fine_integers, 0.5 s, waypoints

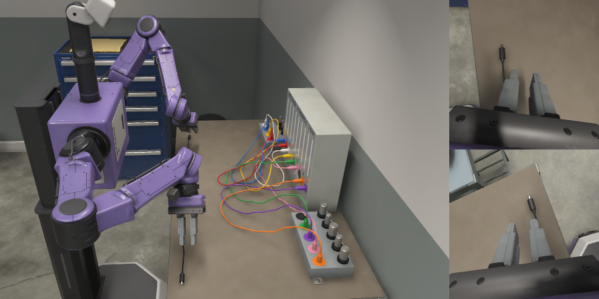R 359 -402 940, 1 -54 -84, -98 16 -11, 20. L 377 272 939, 29 60 -75, 94 -33 10, 20. Base. Camera 382 -1207 1684, 8 87 -50, 100 -8 2
35940,-40218,94031,17278,-21054,6181,2043,37664,27179,93927,-21445,-15825,-8878,2042,0,0,0

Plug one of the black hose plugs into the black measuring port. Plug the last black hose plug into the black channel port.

34127,-42345,89794,17318,-17862,7154,2043,35664,31907,89784,-18798,-16616,-7850,2043,15,0,3
